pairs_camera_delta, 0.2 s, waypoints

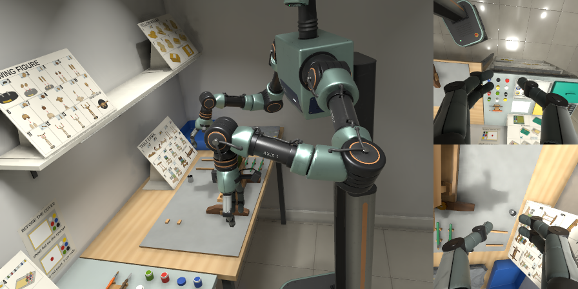R -74 0 1767, -13 87 47, -99 -10 -10, 44, tips 0 -31 146, 12 30 146, -12 30 146. L 46 186 949, 15 90 42, -26 44 -86, 41, tips 0 29 145, 12 -29 147, -12 -28 146. Base. Camera 992, -15 -89 -42

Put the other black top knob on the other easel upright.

R: position x=+25 y=+13 z=+46 rotation rx=-0.8 ry=-0.6 rz=-4.3 grip=-1 thumb thumb_x=+0 thumb_y=+0 thumb_z=-1 index index_x=+0 index_y=+0 index_z=+0 middle middle_x=+0 middle_y=+0 middle_z=+0 | L: position x=+0 y=+0 z=+0 grip=+1 thumb thumb_x=+0 thumb_y=+0 thumb_z=+0 index index_x=+0 index_y=+0 index_z=+0 middle middle_x=+0 middle_y=+0 middle_z=+0 | base forward=+0 left=+0 turn_left=+0.0
